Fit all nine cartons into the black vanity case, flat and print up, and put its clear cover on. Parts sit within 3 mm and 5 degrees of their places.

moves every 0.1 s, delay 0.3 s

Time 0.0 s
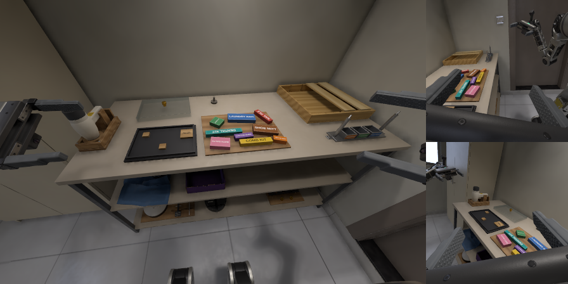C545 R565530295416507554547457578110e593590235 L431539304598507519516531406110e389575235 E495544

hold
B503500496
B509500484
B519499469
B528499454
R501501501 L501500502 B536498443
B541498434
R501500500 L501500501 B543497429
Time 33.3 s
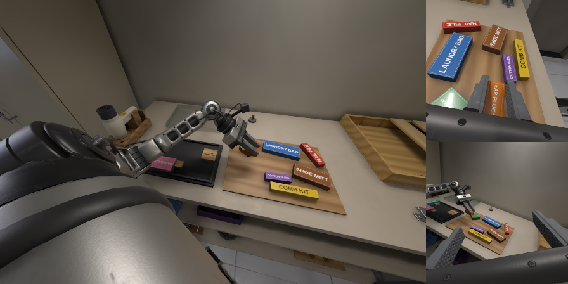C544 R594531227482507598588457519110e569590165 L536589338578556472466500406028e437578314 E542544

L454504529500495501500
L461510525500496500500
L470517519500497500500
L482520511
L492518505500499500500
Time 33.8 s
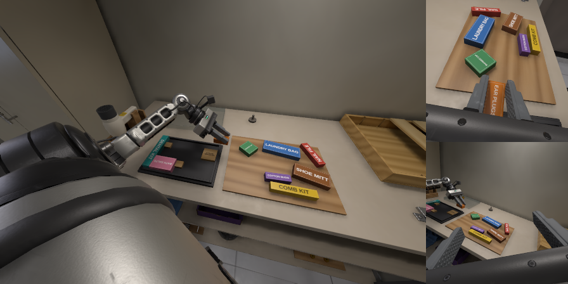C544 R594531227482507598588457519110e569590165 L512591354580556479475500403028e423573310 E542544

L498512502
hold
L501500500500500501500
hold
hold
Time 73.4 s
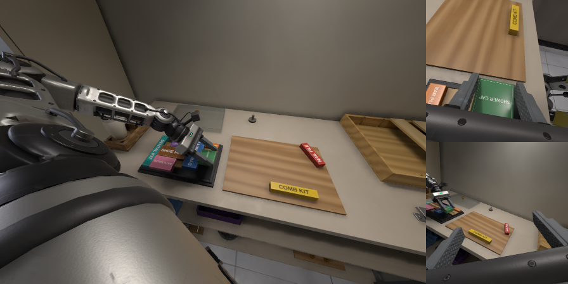C544 R594531227482507598588457519110e569590165 L501596332577561482477501403057e405521316 E542544

hold
L499500500
L499501500501499500500
L499503500
L500504499
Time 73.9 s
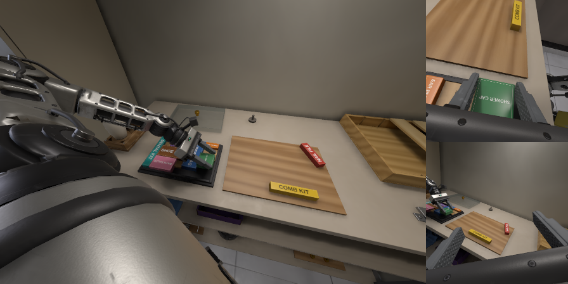C544 R594531227482507598588457519110e569590165 L500598331577561482478500403057e405522317 E542544

L500506500
L499508500
L499508499
L499508499
L500507500
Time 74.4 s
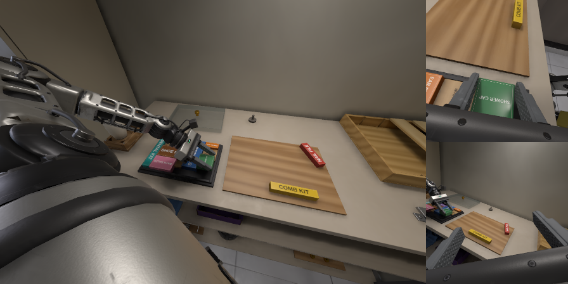C544 R594531227482507598588457519110e569590165 L500601331577561483479501402057e406523317 E542544

L500507501
L500506501
L500504501
L500502500
hold
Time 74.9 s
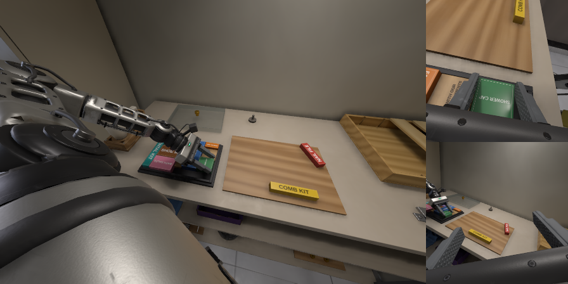C544 R594531227482507598588457519110e569590165 L500604331577561483478501402057e406524318 E542544

hold
hold
L500500500500500500513
hold
hold
hold
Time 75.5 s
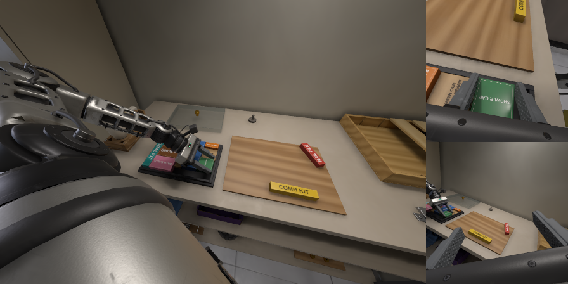C544 R594531227482507598588457519110e569590165 L500605331577561483478501402059e407525318 E542544

L500496500
L500488500
L500484500
L500486500
L500491500
L500495500
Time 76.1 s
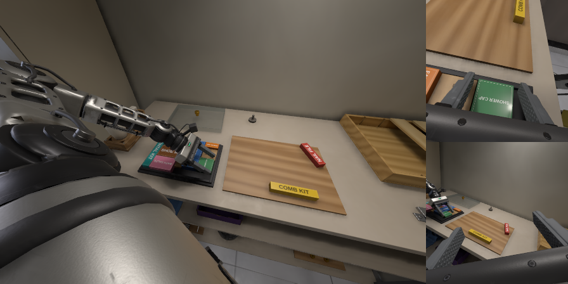C544 R594531227482507598588457519110e569590165 L500602331577561483478501402070e406523317 E542544

hold
hold
hold
L504492501500500500472
L510484501
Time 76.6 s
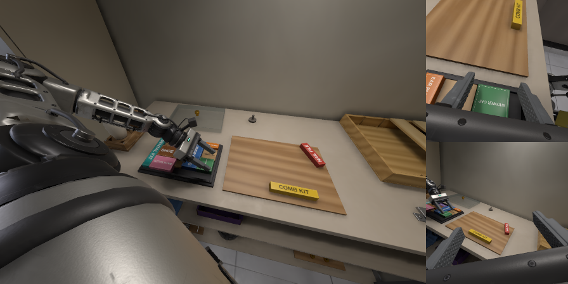C544 R594531227482507598588457519110e569590165 L500598331577561483478501402070e405521316 E542544

L522482500
L533486497
L543492493
L548497488499500500500
L549501484e527537520
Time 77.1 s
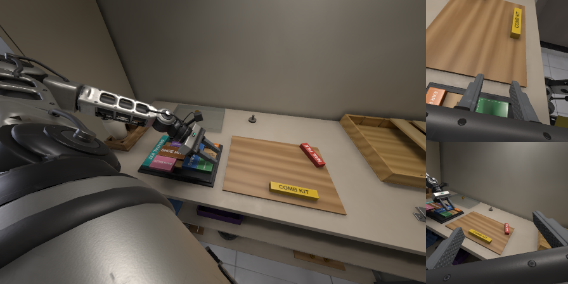C544 R594531227482507598588457519110e569590165 L506592331577561483478501402042e406521317 E542544

L547504480500500501500
L545505476
L541505474
L535504475
L529503478
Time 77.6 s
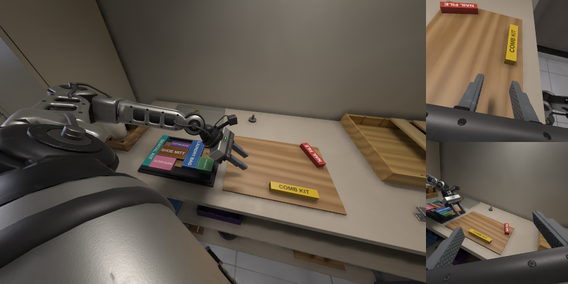C544 R594530227482507598588457519110e570590165 L531592323577562482477500403042e418539327 E542544

L522503484
L516502490
L508501496
hold
hold
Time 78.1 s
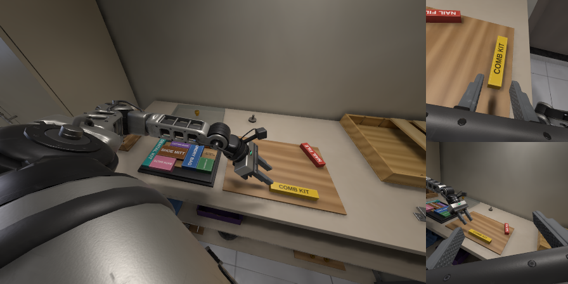C544 R594530227482507598588457519110e570590165 L548594311577562482477500403042e434552331 E542544

L500500500
hold
L503502499
L507507499
L511511498500501500500
L514514497
L512516497
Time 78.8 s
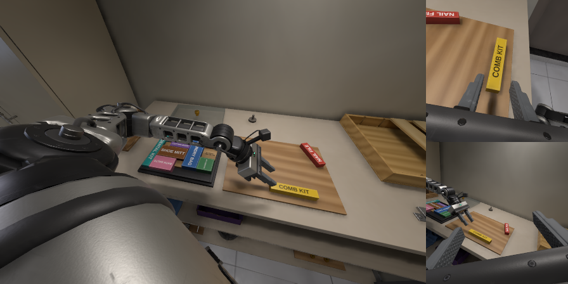C544 R594530227482507598588457519110e570590165 L549594311577562482477500403042e436554331 E542544

L508518498
L504516499
L501512499
L500507500
L500503500
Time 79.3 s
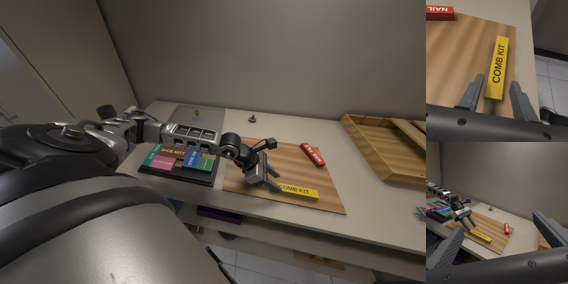C544 R594530227482507598588457519110e570590165 L555603309576562481476500403042e443561330 E542544

hold
hold
hold
L500500500500500499484
hold
L500500501500500500500
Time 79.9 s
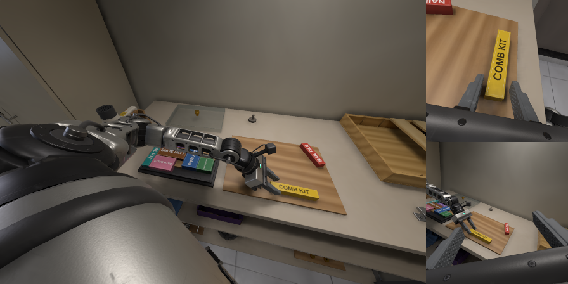C544 R594530227482507598588457519110e570590165 L556605309576562482477500403042e443562330 E542544

hold
hold
hold
L500484500
L498468501e498485507
L490464507
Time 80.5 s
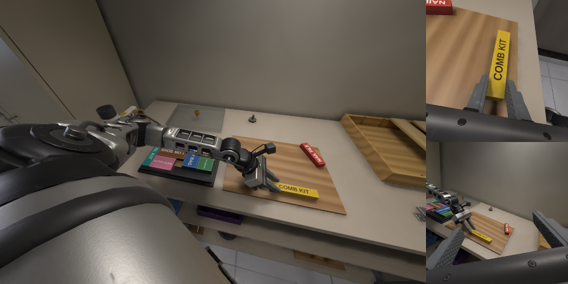C544 R594530227482507598588457519110e570590165 L556605309577561481476500403028e443562330 E542544

L480470513
L468479519
L459487523
L453494523
L452498521
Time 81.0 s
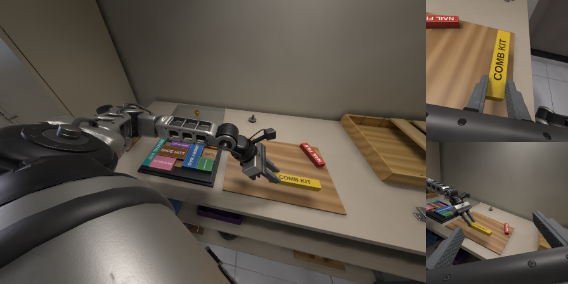C544 R594531227482507598588457519110e569590165 L551592312577561482477500403028e438554332 E542544

L451499518
L450500516
L449500513
L449500511
L449500508
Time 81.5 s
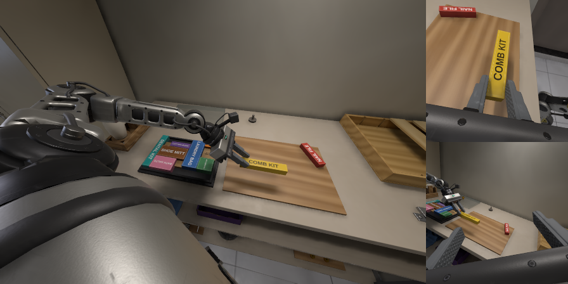C544 R594531227482507598588457519110e569590165 L527589324577561482477500403028e416536325 E542544

L448500505
L448500503e482476471
L448500501
L449502497
L451505495
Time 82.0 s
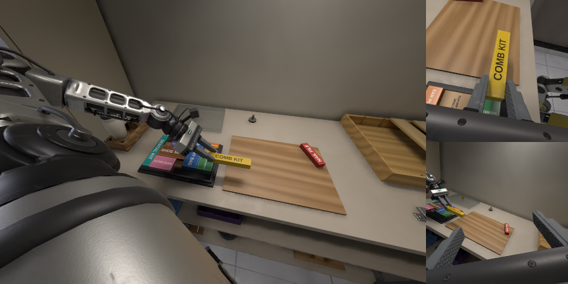C544 R594531227482507598588457519110e569590165 L496589330577562482477500403028e401513309 E542544

L459511494
L469517494
L482519495
L492517497
L498511499
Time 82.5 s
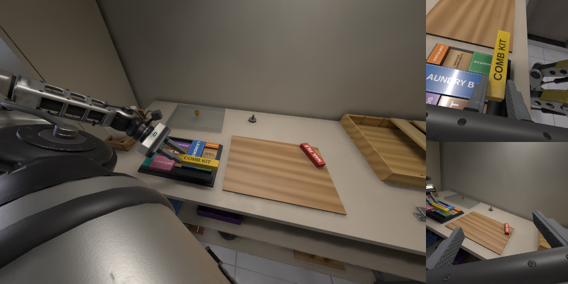C544 R594530227482507598588457519110e570590165 L471592328577561482477500403028e395508298 E542544

hold
hold
hold
L500502500
L500505501500499500500
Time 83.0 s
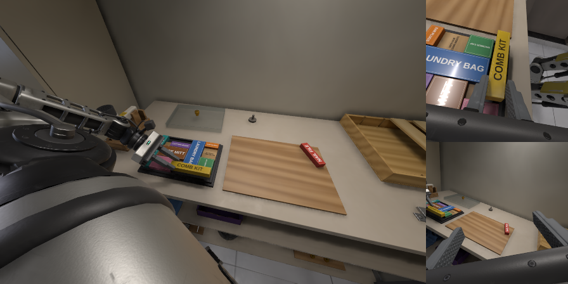C544 R594530227482507598588457519110e570590165 L468598327577561482477500403028e396510300 E542544

L500508501
L500509501
L500508501
L500507501
L500507501
L499507501
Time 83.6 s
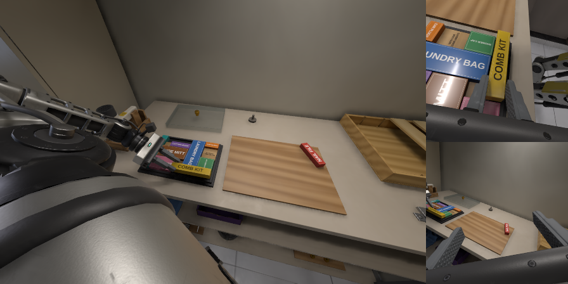C544 R594530227482507598588457519110e570590165 L468601327577561483478500402028e396512301 E542544

L500506500
L500504500
L500502500
hold
hold
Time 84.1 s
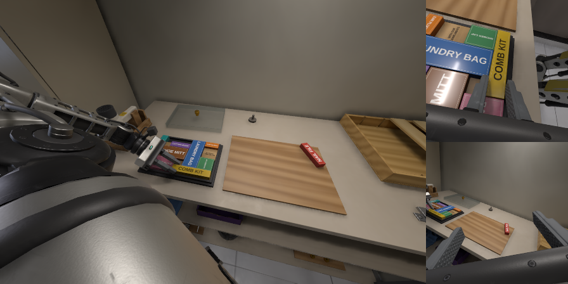C544 R594530227482507598588457519110e570590165 L468605327577561483478500403028e397514303 E542544

L500500500500500500515
hold
hold
hold
hold
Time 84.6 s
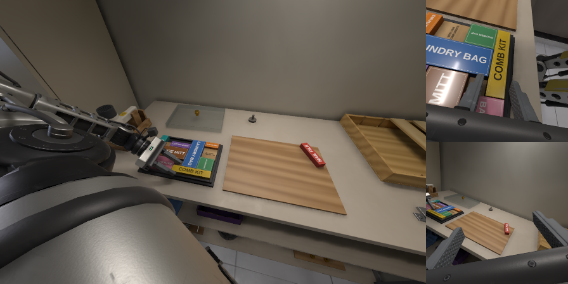C544 R594530227482507598588457519110e570590165 L468605327577561483478500402043e397514303 E542544

hold
L500491500
L500481500
L500472499
L500468500
L500469500
L500474500
L500484499
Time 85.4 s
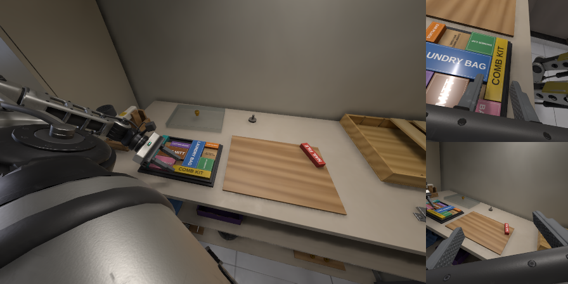C544 R594530227482507598588457519110e570590165 L468598327577561483478500402043e396510300 E542544

hold
hold
hold
B500500497
B500500489
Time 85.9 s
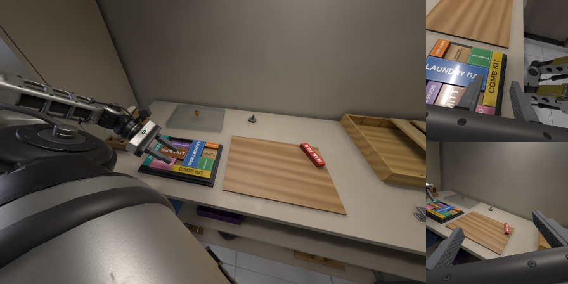C544 R594530227482507598588457519110e570590165 L468587327577561483478500402043e395504294 E542544

B500500477
B500500464
R500500499 L501500501 B500500452
L501500501500501501500 B500500443
B500500435
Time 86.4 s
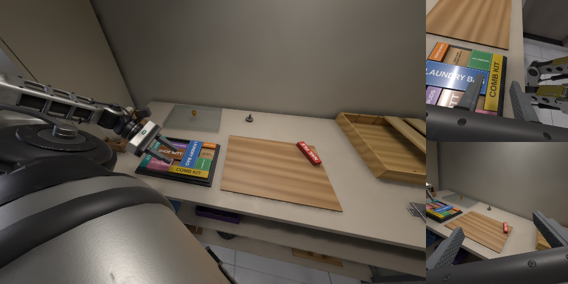C544 R594530227482507598588457519110e570590165 L468587327577561483478500402043e395504294 E542544

L500500500500500500500 B500500429
L501500500 B500500424
B500500422
B500500422
B500500425
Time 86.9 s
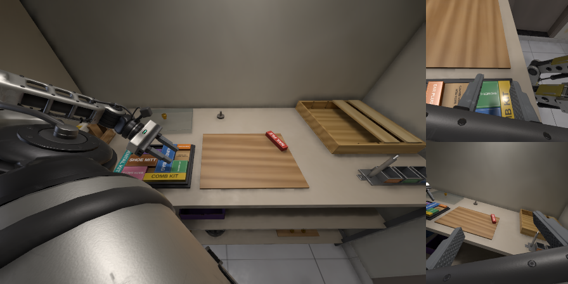C544 R594530227482507598588457519110e568590163 L468587328577562482477500403043e397504297 E542544

B500500430
R500500500 B500500436
B500500443
L499500500 B500500453
B500500465
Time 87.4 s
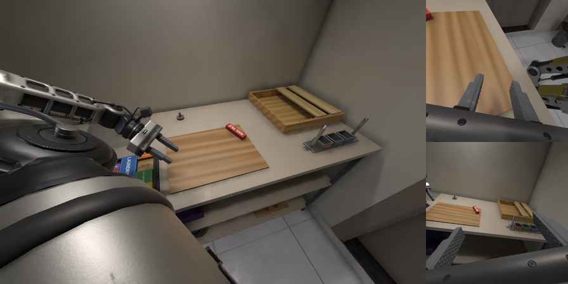C544 R594530227482507598588457519110e569590165 L468587328577562482477500403043e395504295 E542544

L499500500 B500500477
R500500501 B500500489
L499500499
R500500501
hold
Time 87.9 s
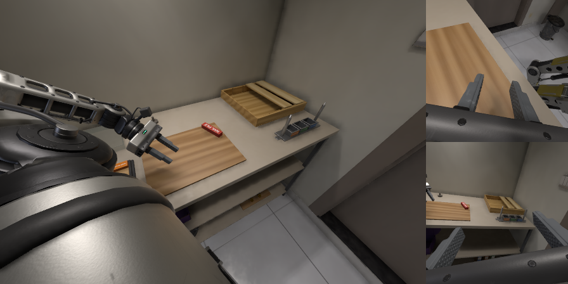C544 R594530227482507598588457519110e569590165 L468587327577562482477500403043e395504295 E542544

hold
E501500
E515499
E542496
E575493
E600491
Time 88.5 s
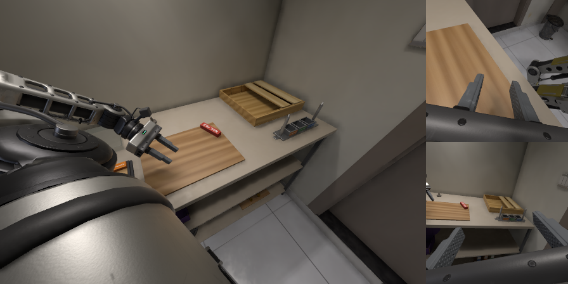C544 R594531227482507598588457519110e570590165 L468587327577562482477500403043e395504294 E542544

E606490
E591492
E559495
hold
hold
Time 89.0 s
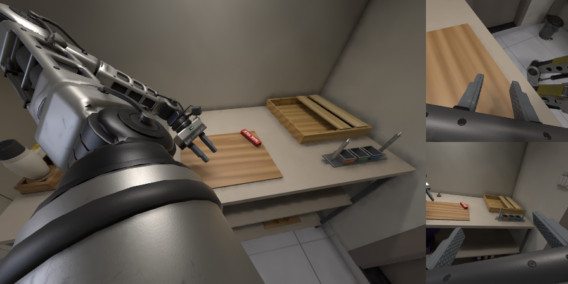C542 R585531188524507597588457481110e537590141 L512588331563562452439500421043e432505331 E566542

hold
hold
hold
hold
L510501507500496500500
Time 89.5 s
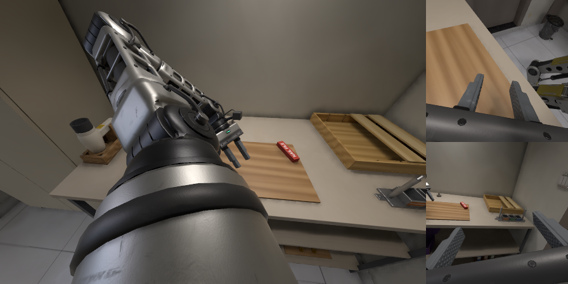C541 R578532176538507592585457468110e524591137 L527588328555562443428500431043e448505340 E575541

L520501515500491500500
L526502521500486500500
L527502524500482500500
L528502525500480500500
L527502524500480500500
L525502523501480500500
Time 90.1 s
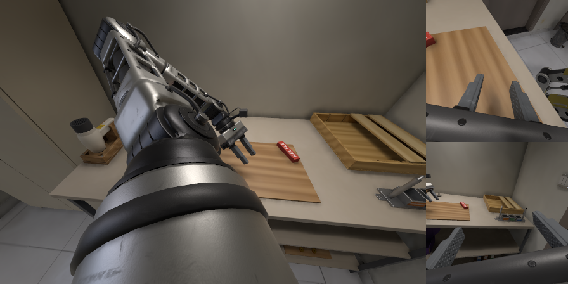C541 R578532176538507592585457468110e524591137 L536589335562562452439500421043e450507342 E575541

L524501522501480500500
L524501521500480500500
L523502520500480500500
L522502520500480500500
L521501519500481500500
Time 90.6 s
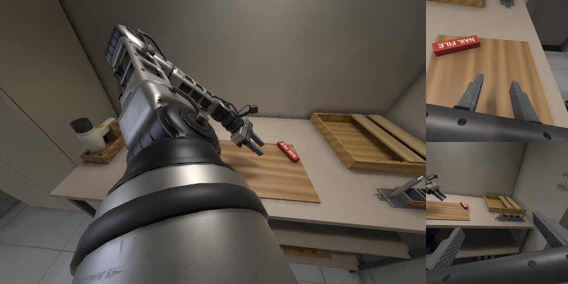C541 R578532176538507592585457468110e524591137 L549590347575562478472500404043e453510345 E575541

L520501518500481500500
L519502517501480500500
L519502516501480500500
L518502515500480500500
L516501514500480500500
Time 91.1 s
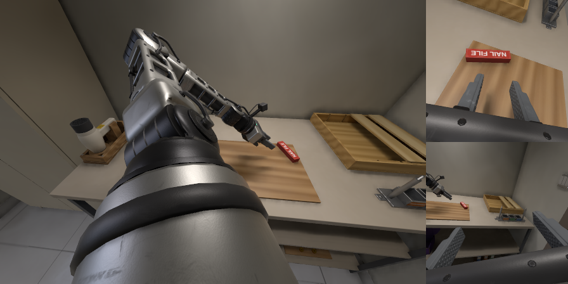C541 R578532176538507592585457468110e524591137 L561591357578562506508500400043e461512349 E575541

L515501513500480500500
L514501512501480500500
L513502512501480500500
L513502511500480500500
L512501510500480500500
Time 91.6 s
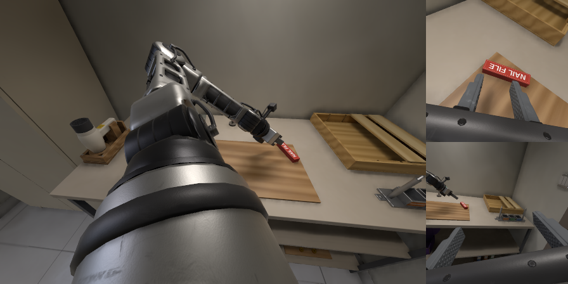C541 R578532176538507592585457468110e524591137 L570592365571562534543500410043e470518353 E575541

L511501508500481500500
L510501507501481500500e525531499
L509502505501480500500
L509501505500480500500
L508502504500480500500
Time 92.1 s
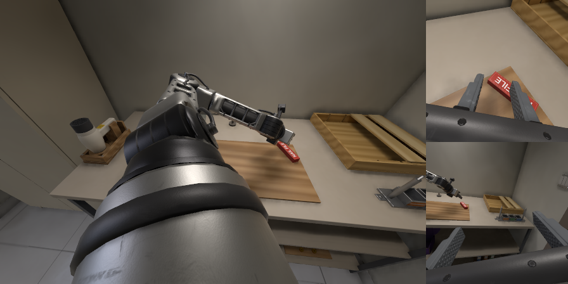C541 R578532176538507592585457468110e524591137 L576592370554562557572500431043e478536355 E575541

L507502503500480500500
L506502501500480500500
L505502500501480500500
L505502498501480500500
L505502497500480500500
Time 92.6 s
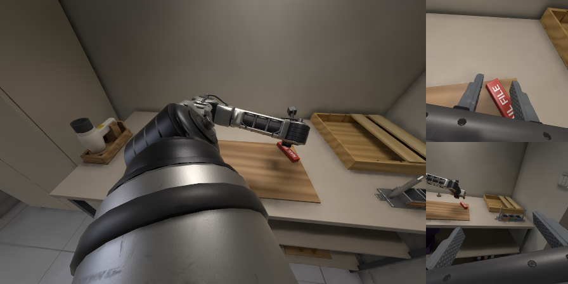C541 R578532176538507592585457468110e524591137 L581594371530562572592500462043e494551352 E575541

L504501496500481500500
L503502495500481500500
L502502494500480500500
L503502493500481500500
L506502496500485500500
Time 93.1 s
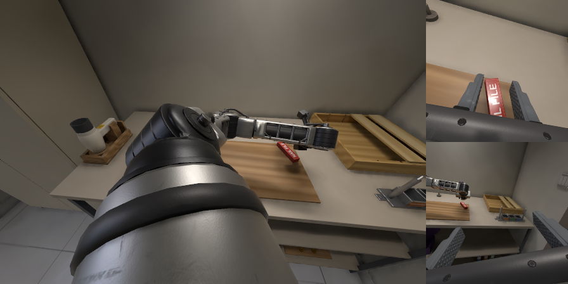C541 R578532176538507592585457468110e524591137 L583594370502562579600500498043e511560344 E575541

L509502499500490500500
L507501500500495500500
hold
hold
L497504506500500500500
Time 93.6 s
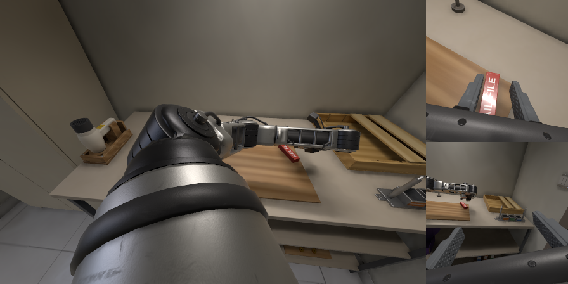C541 R578532176538507592585457468110e524591137 L586595368480562576597500525043e525563336 E575541

L495508512500499500500
L492512517
L491515517500499500500
L492517514
L495517509
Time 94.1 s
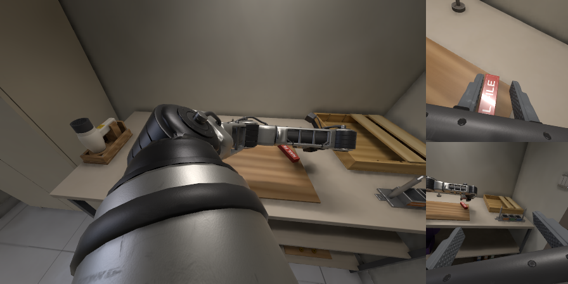C541 R578532176538507592585457468110e524591137 L585598372479562576597500526043e524563336 E575541

L498514504
L500511501
L500506499
hold
hold
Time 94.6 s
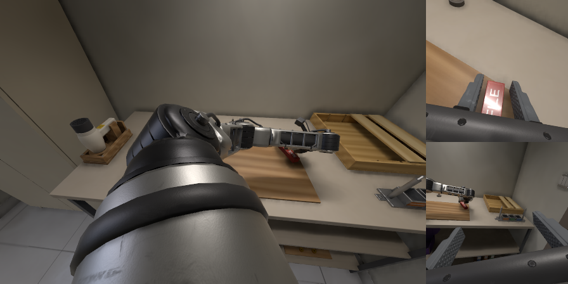C541 R578532176538507592585457468110e524591137 L582606377479562576596500527043e522565336 E575541

hold
L500500500500500500483
hold
hold
hold
hold
